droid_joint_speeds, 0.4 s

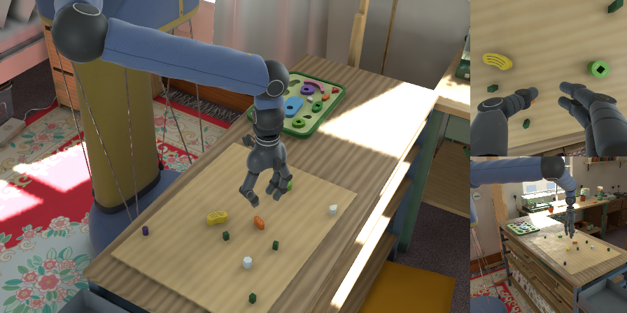R joints 97 44 -114 96 -70 3 67, 787 -318 75, 0 1 -100, 27 96 1, 38, tips 0 -31 177, 15 29 179, -15 29 178. Torso joints 787. Base. Camera 1455 -1329 1185, -47 62 -63, 79 61 1

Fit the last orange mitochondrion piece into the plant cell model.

[-0.01, 0.06, -0.04, -0.14, 0.03, 0.03, -0.05, 0.75, 0.000, 0.000, 0.000, 0.000, 0.000, 0.000, 0.000, 0.000, 0.000, 0.002, 0.000, 0.000, 0.000]
